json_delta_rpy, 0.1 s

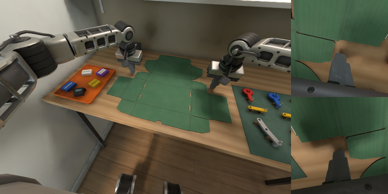R 555 -235 25, 20 -3 -98, 13 99 0, 0. L 606 160 25, 21 -3 -98, 13 99 0, 0. Base. Head 9 49. Camera 118 12 391, 65 11 -75, 16 -99 0

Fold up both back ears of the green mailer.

{"right": {"position": {"x": 0.1, "y": 0.3, "z": -4.3}}, "left": {"position": {"x": -0.2, "y": 0.1, "z": -4.2}}}
